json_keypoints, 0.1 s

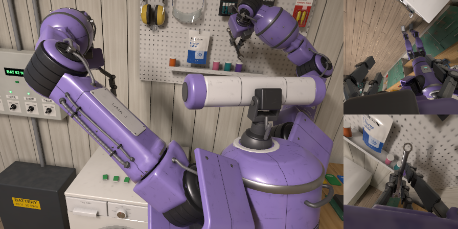R 473 -474 739, 57 -57 -59, -46 -82 34, 13. L 499 197 560, -34 0 -94, 0 -100 0, 128. Camera -205 458 845, 69 -59 -41, -63 -78 6
{"right": {"points": [403.9, -405.8, 809.5, 480.5, -460.7, 733.3, 465.3, -487.6, 744.5]}, "left": {"points": [539.8, 197.4, 673.0, 499.3, 123.1, 560.2, 499.0, 271.1, 559.9]}}

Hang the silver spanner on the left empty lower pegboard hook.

{"right": {"points": [400.1, -435.0, 825.5, 468.4, -489.6, 742.8, 459.6, -506.5, 749.1]}, "left": {"points": [539.6, 197.3, 673.1, 499.2, 123.1, 560.3, 498.9, 271.1, 560.1]}}
